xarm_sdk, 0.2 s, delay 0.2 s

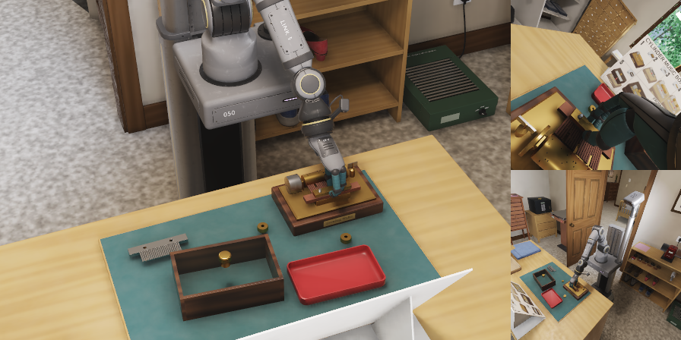R 521 67 80, 0 0 -100, 100 0 0, 12, tips 13 25 104, 20 49 106, 6 50 105. Base. Camera 1693 -472 1221, -73 23 -65, 33 94 -3
arm.set_servo_cartesian([520.9, 67.2, 80.3, 180.0, -0.1, 89.9])
arm.set_gripper_position(124)
arm.move_thumb(12.9, 25.4, 104.2)
arm.move_index(20.0, 49.4, 106.0)
arm.move_middle(5.6, 50.2, 104.8)
base.move(0.0, 0.0, 0.0)

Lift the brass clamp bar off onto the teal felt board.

arm.set_servo_cartesian([521.8, 67.3, 88.0, 180.0, -0.1, 89.9])
arm.set_gripper_position(0)
arm.move_thumb(14.0, 35.3, 101.2)
arm.move_index(18.6, 42.4, 103.6)
arm.move_middle(5.3, 46.8, 103.2)
